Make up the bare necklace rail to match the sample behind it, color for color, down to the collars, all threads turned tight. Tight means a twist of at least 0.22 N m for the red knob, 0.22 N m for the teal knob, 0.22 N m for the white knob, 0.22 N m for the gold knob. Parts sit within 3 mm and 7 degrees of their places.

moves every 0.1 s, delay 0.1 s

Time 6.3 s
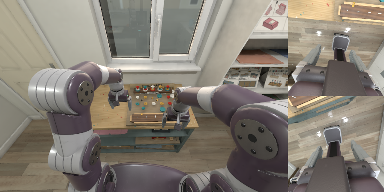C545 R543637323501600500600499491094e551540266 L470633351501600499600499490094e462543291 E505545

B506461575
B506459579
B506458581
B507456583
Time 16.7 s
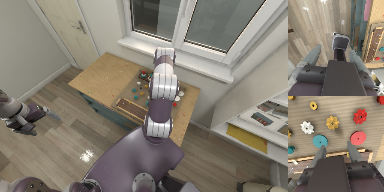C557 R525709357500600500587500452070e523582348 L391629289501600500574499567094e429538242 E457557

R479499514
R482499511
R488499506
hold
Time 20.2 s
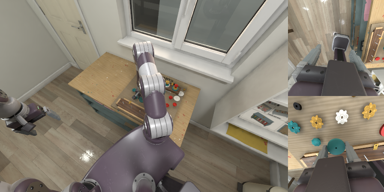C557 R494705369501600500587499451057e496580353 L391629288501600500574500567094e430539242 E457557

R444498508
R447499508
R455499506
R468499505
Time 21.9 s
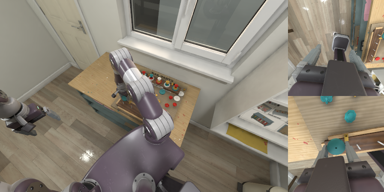C557 R462705369500600500587500451057e476583345 L391629288501600500574499567094e430539242 E457557

R491502483
R494501488
R498501494
R499502498
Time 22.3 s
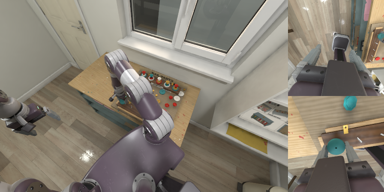C557 R459706364500600500587500451057e474583343 L391629288501600500574499567094e430539242 E457557

R500503499
R500503499
R501502499
hold
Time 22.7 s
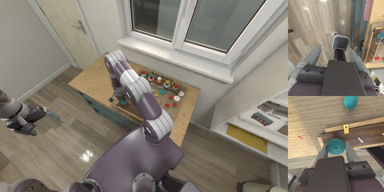C557 R459708364500600500587500451057e473584343 L391629288501600500574499567094e430539242 E457557

hold
hold
R501505499
R501510499
R500513499
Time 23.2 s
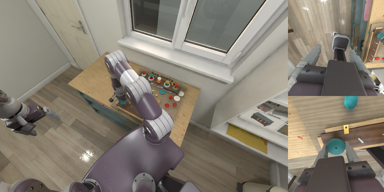C557 R459709364500600500587500451057e473587344 L391629288501600500574499567094e430539242 E457557

R500514499
R500511500
R501507500
R501503500
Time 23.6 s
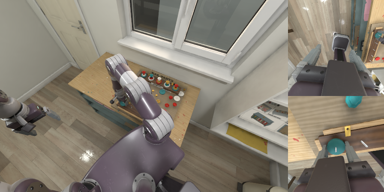C557 R459715364500600500587500451057e472591345 L391629288501600500574499567094e430538242 E457557

hold
R500499499
hold
R500499499500500500512
hold
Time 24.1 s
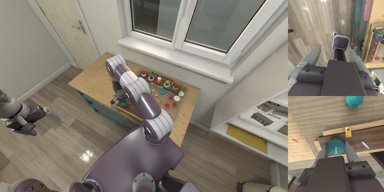C557 R459715364500600500587500451057e472592345 L391629288501600500574499567094e430539242 E457557

hold
hold
R501497499
R501487499
R503476499
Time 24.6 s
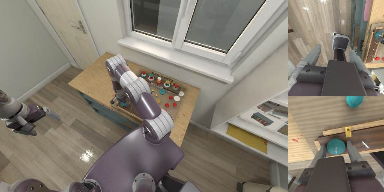C557 R459715364500600500587500451069e472590345 L391629288501600500574499567094e430539242 E457557

R517470496
R533471492
R547481490
R553493488
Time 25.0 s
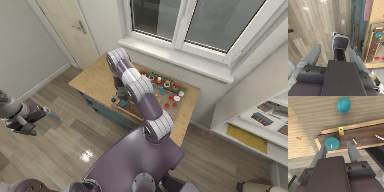C557 R468703362500600500587501451069e481578344 L391629288501600500574499567094e430539242 E457557

R556499488
R556500488e534495516 Le499501501
R556501487e539497516
R557501486e544499514
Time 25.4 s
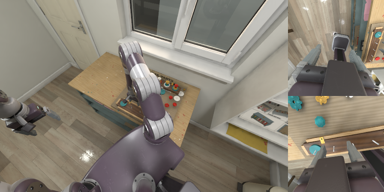C557 R490703357500600500587500451069e495576350 L391630288501600500574499567094e430539242 E457557

R556500487e548500510
R555499488e548500507
R556500487e552501504
R556500487e555502500
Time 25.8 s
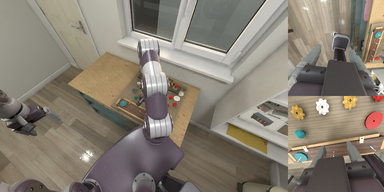C557 R513703352499600500587501451069e516576353 L391630288501600500574499567094e429539242 E457557

R556500486e555502495
R555501487e555502491
R552505488e552506489
R544509489e544510490
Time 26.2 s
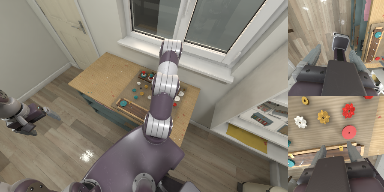C557 R535703346499600500587501451069e540577349 L391630288501600500574499567094e429539242 E457557

R527513493e527514497
R511514497e512515503
R502509499e503511504
R500503499e500504502
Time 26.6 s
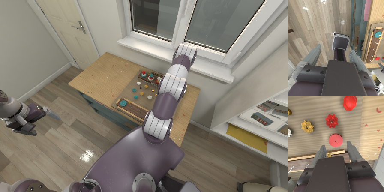C557 R545709344499600500587501451069e547581349 L390629289501600500574499567094e429539242 E457557

Re499501501
hold
hold
hold
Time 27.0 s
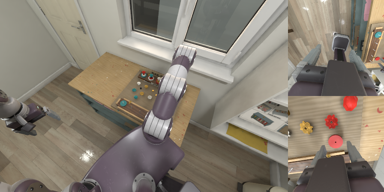C557 R545709344500600500587500451069e547582349 L391629289501600500574499567094e429539242 E457557

hold
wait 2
R499507498
R498515498
R498520499
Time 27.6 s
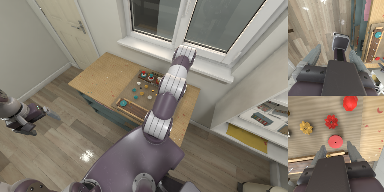C557 R545711344500600500587500451069e547585351 L391629289501600500574499567094e429539242 E457557

R499520499
R500517499
R500511499
hold
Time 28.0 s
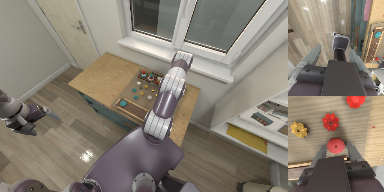C557 R545719344500600500587500451069e548593353 L391629288501600500574499567094e429539242 E457557

hold
hold
hold
hold
hold
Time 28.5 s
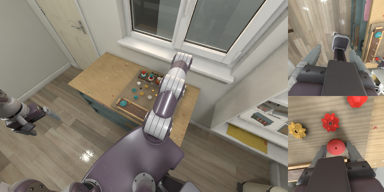C557 R544720344500600500587500451069e548593353 L391629289501600500574500567094e429539242 E457557

R500499499500500500482
hold
hold
hold
R498493499500500500492
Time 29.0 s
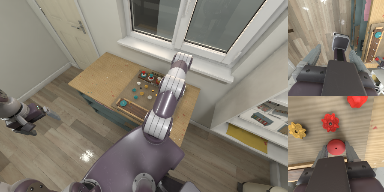C557 R545720344500600500587500451057e548593353 L391629289501600500574500567094e429539242 E457557

R496483499
R487474502
R473469505
R461472507
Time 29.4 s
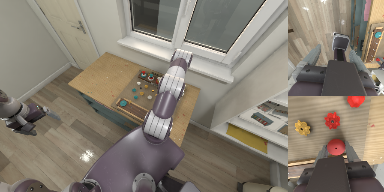C557 R542714345500600500587500451057e545587352 L390629288501600500574500567094e429539242 E457557

R453480509
R449488510
R449493510
R451496509
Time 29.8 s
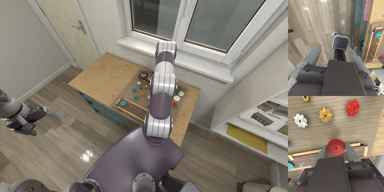C557 R522705349501600499587499451057e519577354 L391629289501600500574500567094e429539242 E457557

R454498509501500501500
R463499507
R474499505
R485499503
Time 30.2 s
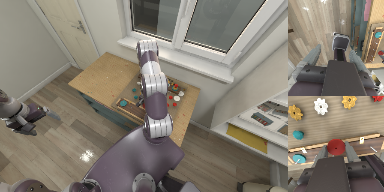C557 R505704353501600500587499451057e503577352 L391629288501600500574500567094e430539242 E457557

hold
hold
hold
hold
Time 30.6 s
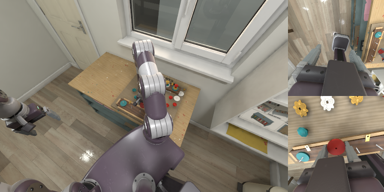C557 R502704354500600500587500451057e502577352 L391629288501600500574499567094e430539242 E457557

hold
hold
R495501490
R489502481
R486502476
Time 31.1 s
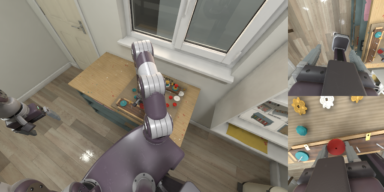C557 R501705351500600500587500451057e501577352 L391629288501600500574500567094e429539242 E457557

R487502477
R490502481
R493501487
R497501493
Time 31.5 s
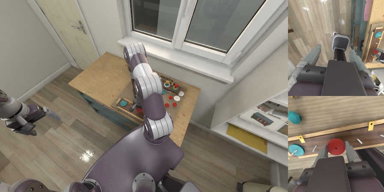C557 R496706343500600500587500451057e492579350 L391629288501600500574499567094e430539242 E457557

R499502498
R500503500
R501504499
hold
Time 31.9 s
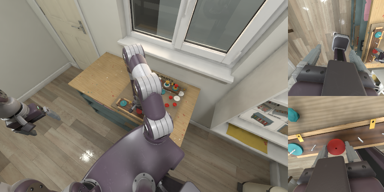C557 R495707342500600500587500451057e492581350 L391629288501600500574499567094e430539242 E457557

hold
hold
R500505499
R500510499
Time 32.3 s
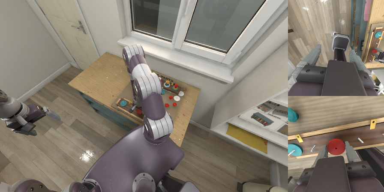C557 R495709342500600500587500451057e492582350 L391629288501600500574499567094e430539242 E457557

R500514499
R500514499
R500511499
R501507499
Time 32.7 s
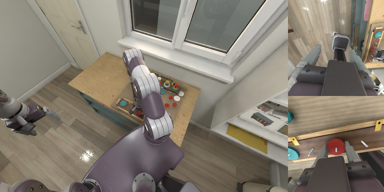C557 R495714342500600500587500451057e491588352 L391629288501600500574499567094e430539242 E457557

R501503499
R500501499
hold
hold
R500500499500500500512
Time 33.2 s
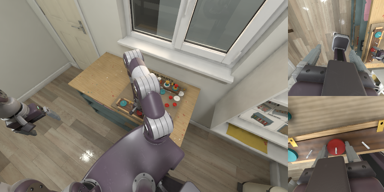C557 R495715342500600500587500451057e491589353 L391629288501600500574499567094e429539242 E457557

hold
R501498500
R506490505
R512483511
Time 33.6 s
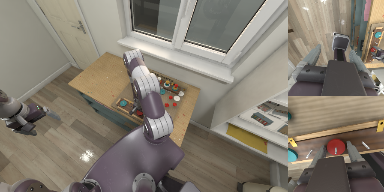C557 R496715343500600500587500451069e492587353 L391629288501600500574499567094e430539242 E457557

R523483523
R532488533
R537493539
R539497541
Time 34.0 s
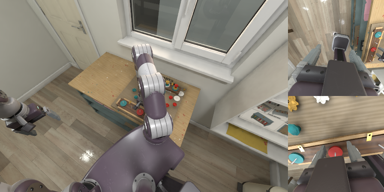C557 R506709354500600500587500451069e508581355 L391629288501600500574499567094e430539242 E457557

R539499540
R538499540
R537498539
R539498540
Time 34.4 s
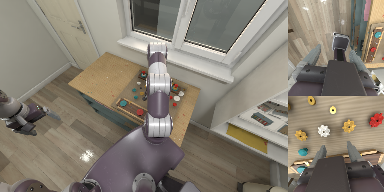C557 R522709370500600499587500451069e522583357 L391629288501600500574499567094e429539242 E457557

R540499541
R539499540501500500500
R537499539
R532499534
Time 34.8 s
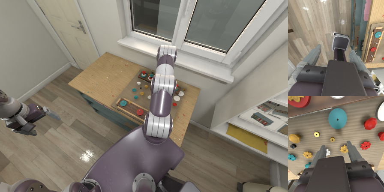C557 R537709385499600499587500451069e531587358 L391629288501600500574499567094e429539242 E457557

R524498525
R515498516
R508498508
hold
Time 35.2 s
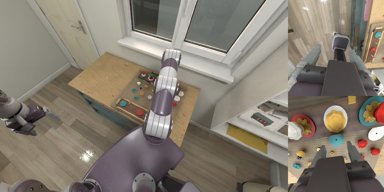C557 R547709396500600500587500451069e536593359 L390629288501600500574499567094e429539242 E457557

R500499499
hold
hold
hold
R499499499
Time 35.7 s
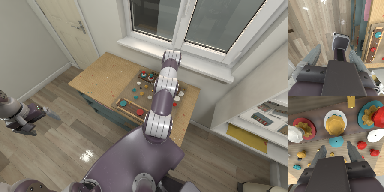C557 R548709397500600500587500451069e537594359 L391629288501600500574500567094e429539242 E457557

hold
hold
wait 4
R500506497
R500514496500499500500
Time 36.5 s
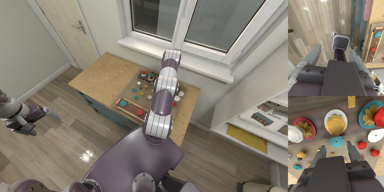C557 R548709397500600500587500451069e537594359 L391629288501600500574499567094e429539242 E457557

R500520496
R500521498
R500517499
R500510499
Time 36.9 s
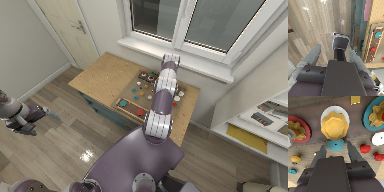C557 R548718396500600500588500452069e537602361 L391629288501600500574499567094e429539242 E457557

R500504499
hold
hold
hold
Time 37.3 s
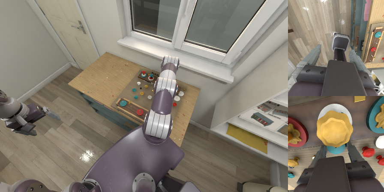C557 R548720396500600500588500452069e537603361 L391629288501600500574499567094e429539242 E457557

R500498499500500500482
hold
hold
hold
R499499498
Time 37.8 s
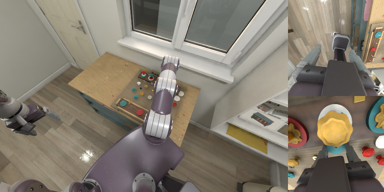C557 R548720396500600500588500452057e537603361 L391629288501600500574499567094e429539242 E457557

R498498496500500500493
R498491493
R498479491500500500504
R498470482
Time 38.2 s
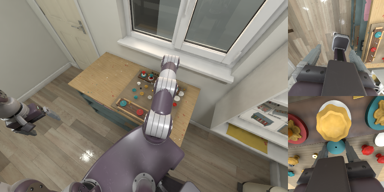C557 R547716394500600500588500452057e537598360 L390629288501600500574500567094e429539242 E457557

R496468466
R494474452
R493482445
R493490442
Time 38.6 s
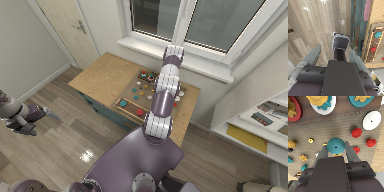C557 R545705378500600501588500452057e537582354 L391629288501600500574500567094e429539242 E457557

R493496441499501500500
R493499440
R493499440
R493499442
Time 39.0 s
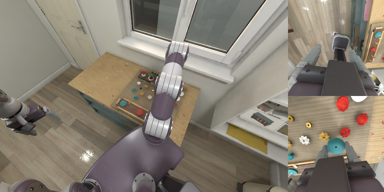C557 R541704354500600500587500451057e539577349 L391629289501600500574500567094e429539242 E457557

R493500444
R495500455
R496500467499500499500
R498499481
